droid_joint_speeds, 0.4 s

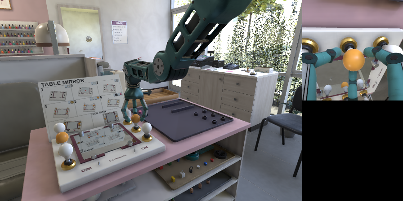R joints 19 39 52 -12 -69 -152, 561 -172 95, -19 18 -97, -68 69 26, 52, tips 0 -34 152, 30 17 152, -30 17 152. Torso joints 837. Base. Camera 21 375 427, 60 -74 -30, -78 -62 -2

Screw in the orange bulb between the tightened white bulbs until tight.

[0.00, 0.00, -0.01, 0.19, 0.06, -0.47, 0.65, 0.000, 0.000, 0.000, 0.000, 0.000, 0.000, 0.000, 0.000, 0.000, 0.000, 0.000, 0.000, 0.000]
